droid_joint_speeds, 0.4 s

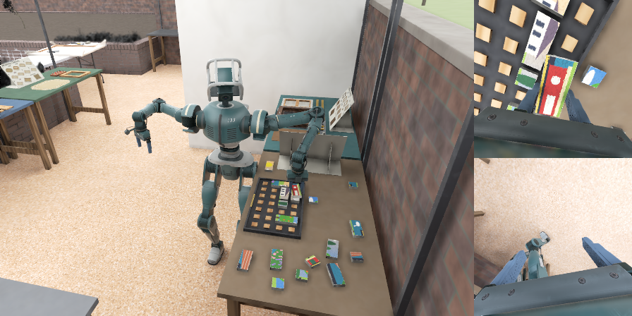R joints 90 122 -79 130 -82 99 -141, 197 -476 1044, -1 1 -100, -50 -87 0, 110. L joints 50 111 -76 127 87 -63 32, 245 461 921, 1 0 -100, -24 97 0, 49. Torso joints 427. Base. Camera 1744 532 1983, -83 -23 -50, -26 97 -1

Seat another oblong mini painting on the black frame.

[0.00, 0.00, 0.00, 0.00, 0.00, 0.00, 0.00, 0.00, -0.15, -0.59, 0.26, 0.48, -0.47, -0.35, 0.72, 0.63, -0.001, 0.000, 0.000, 0.000]
